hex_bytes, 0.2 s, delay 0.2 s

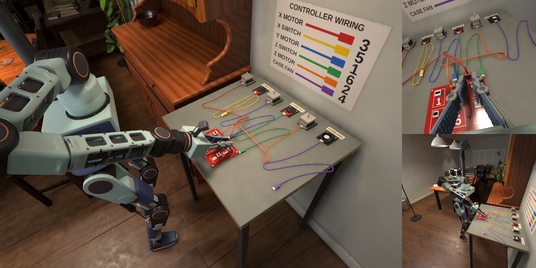R 11 628 531, 68 60 43, 52 3 -86, 14. Base. Camera 1507, -9 73 68, 99 12 0

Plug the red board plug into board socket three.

7AF82A7F6800800800FFF800800800
